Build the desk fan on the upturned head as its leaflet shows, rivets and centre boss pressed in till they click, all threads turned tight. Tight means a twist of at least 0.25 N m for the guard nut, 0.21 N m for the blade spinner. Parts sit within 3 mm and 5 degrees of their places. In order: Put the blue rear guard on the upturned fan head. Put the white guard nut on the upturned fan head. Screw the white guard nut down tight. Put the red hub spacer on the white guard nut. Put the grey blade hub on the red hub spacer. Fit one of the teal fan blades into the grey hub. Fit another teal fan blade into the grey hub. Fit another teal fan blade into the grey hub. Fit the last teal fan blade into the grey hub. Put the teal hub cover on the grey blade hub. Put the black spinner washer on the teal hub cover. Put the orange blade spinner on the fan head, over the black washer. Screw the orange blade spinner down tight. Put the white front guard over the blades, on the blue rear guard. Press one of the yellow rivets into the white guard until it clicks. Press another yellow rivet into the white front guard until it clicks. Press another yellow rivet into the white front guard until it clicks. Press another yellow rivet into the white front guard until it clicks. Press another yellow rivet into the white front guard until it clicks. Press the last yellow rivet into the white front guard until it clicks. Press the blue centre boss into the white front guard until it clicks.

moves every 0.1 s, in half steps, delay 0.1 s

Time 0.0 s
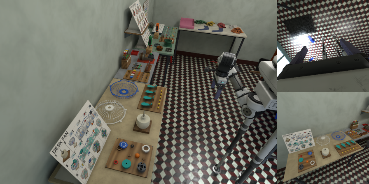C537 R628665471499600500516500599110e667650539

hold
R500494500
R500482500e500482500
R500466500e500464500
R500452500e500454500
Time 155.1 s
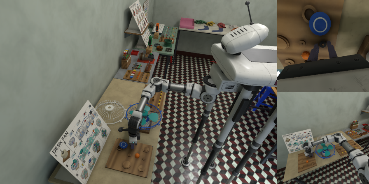C537 R504758436499600501497499600036e543686516

R500500500
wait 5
R500502500
hold
R500504500
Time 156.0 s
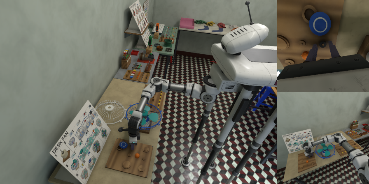C537 R504759436499600501497499600038e543686516

hold
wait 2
R500500500500500500462
hold
hold
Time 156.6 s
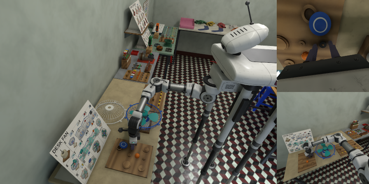C537 R504759436499600501497499600038e543687516

hold
hold
hold
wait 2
R500484500
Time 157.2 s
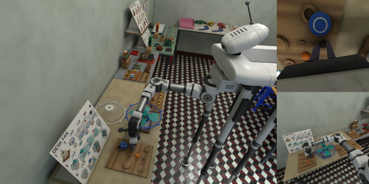C537 R504759436499600501497499600022e543687516

R500466500
R500444503
R501430506
R504414514500500497500
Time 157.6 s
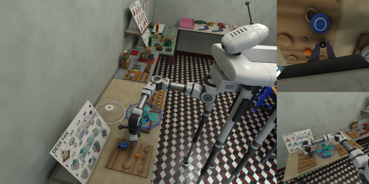C537 R504749437498600501497499600022e543681517

R509406520
R512404533e515458533
R515408541
R518414554
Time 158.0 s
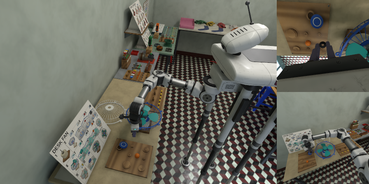C537 R506729443499600500497500600022e546672524

R523422563498500499500
R528432573
R530442579
R534454585
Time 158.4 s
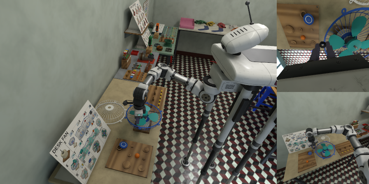C537 R511716456499600499496501600022e552666534

R534466590
R536484595500500497500
R536502592
R531524575
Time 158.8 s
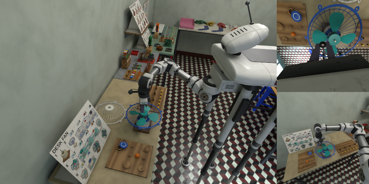C537 R520710477500600499496501600022e567664553

R522540555
R511542530
R505536512
R500520503500500500500
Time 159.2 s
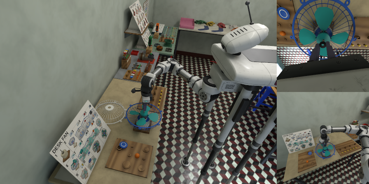C537 R523718485500600499496501600022e573669559

R500508500
hold
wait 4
R500502500
R499508502
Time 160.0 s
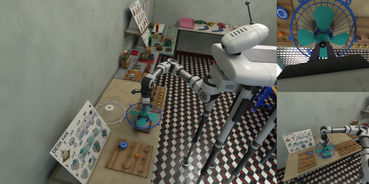C537 R523719485500600499497501600022e573669559

R499510502
R500512500
R500510500
R500510500
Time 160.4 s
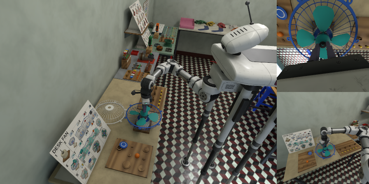C537 R523721485500600499497501600022e573670560

R502510501
R502512501
R500514500
R500512500
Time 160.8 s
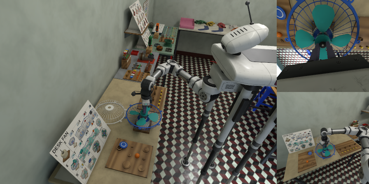C537 R523724485500600499497501600022e573672560

R500510500
R500510500
R498508499
hold
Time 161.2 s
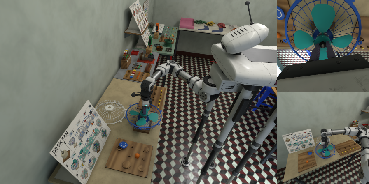C537 R523725485500600499497501600022e573672560

hold
R500500500
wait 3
R500502500500500500512
hold
hold
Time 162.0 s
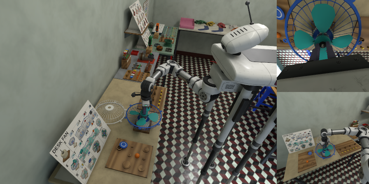C537 R523725485500600499497501600026e573672560

hold
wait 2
R498498499
R498486499
R498472496
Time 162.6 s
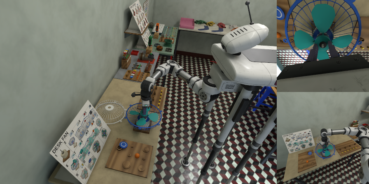C537 R523725485500600499497501600034e573672560

R497460479
R494458456
R490470430
R486488410
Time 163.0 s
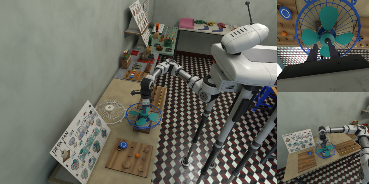C537 R522717476500600499497501600034e567667554

R483504401
R485514399
R485524399500500503500
R486530400
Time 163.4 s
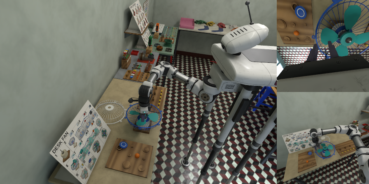C537 R518719455500600500497500600034e554667538

R488538402
R485544405502500501500
R487550409
R486556413
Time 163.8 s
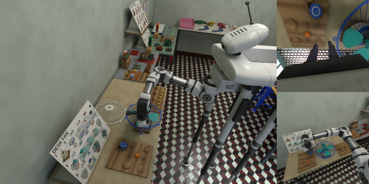C537 R515728435500600501497499600034e545670520

R488566420
R489572431
R494574448
R495568468
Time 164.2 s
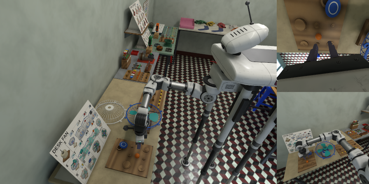C537 R513740422500600501497499600034e541675508

R497556485
R498538496
R500520500
hold
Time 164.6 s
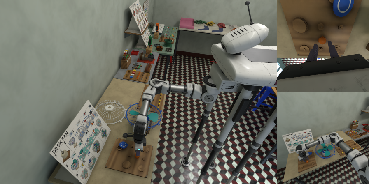C537 R513751419499600500497499600034e540682503

hold
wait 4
R500500500502500501511
hold
R500500500500500500500
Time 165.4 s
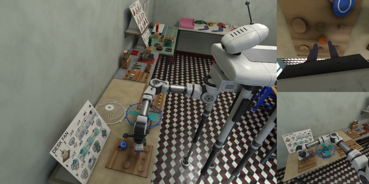C537 R513751419499600501497499600034e540682503

hold
hold
hold
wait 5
R500504500
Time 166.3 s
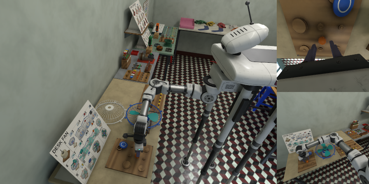C537 R513751419499600501497499600045e540682503

R500508497
R500512497
R498512499
R500510500
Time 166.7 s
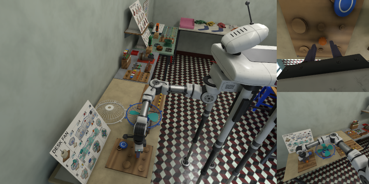C537 R512753418499600501497499600045e540683503

R500510500
R501512498
R500512500
R500510500
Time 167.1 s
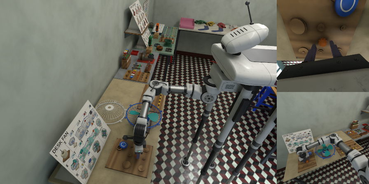C537 R512755418499600501497499600045e540684503

R500510500
R500510500
R500510500
R500510500
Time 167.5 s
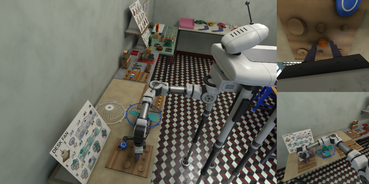C537 R512757418499600501497499600045e540685502

R500510500
R500512500
R500510500
R500506500
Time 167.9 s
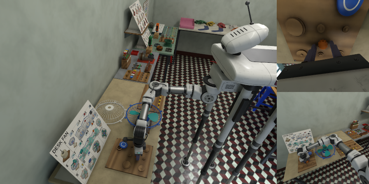C537 R512760418499600501497499600045e540686502

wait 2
R499500502500500500460
R500500500500500500460
R500500500500500500460
hold
R500500500500500500460
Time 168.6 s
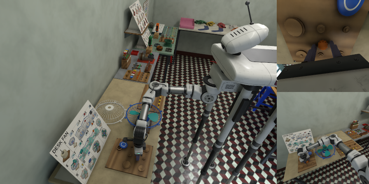C537 R512760418499600501497499600041e540686502

hold
hold
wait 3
R500484500
R499464502
